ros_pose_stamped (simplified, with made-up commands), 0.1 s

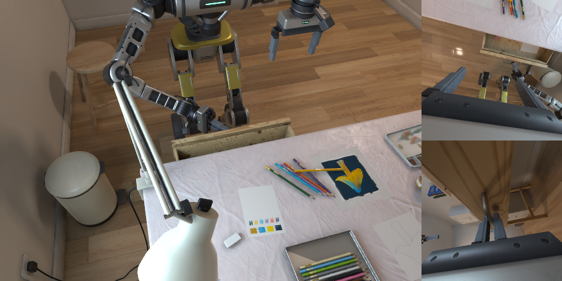R 447 -44 37, 77 64 0, 0 0 -100, 10. L 493 124 391, 0 0 -100, 0 -100 0, 110. Camera 1116 -276 893, -59 15 -79, 25 97 0
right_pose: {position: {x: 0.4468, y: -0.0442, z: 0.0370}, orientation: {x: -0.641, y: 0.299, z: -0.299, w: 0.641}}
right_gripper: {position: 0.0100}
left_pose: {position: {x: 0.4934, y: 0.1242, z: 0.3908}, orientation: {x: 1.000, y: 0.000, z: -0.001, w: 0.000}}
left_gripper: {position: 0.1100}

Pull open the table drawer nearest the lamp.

right_pose: {position: {x: 0.3872, y: -0.0411, z: 0.0370}, orientation: {x: -0.660, y: 0.254, z: -0.254, w: 0.660}}
right_gripper: {position: 0.0003}
left_pose: {position: {x: 0.4925, y: 0.1241, z: 0.3916}, orientation: {x: 1.000, y: 0.000, z: 0.000, w: 0.000}}
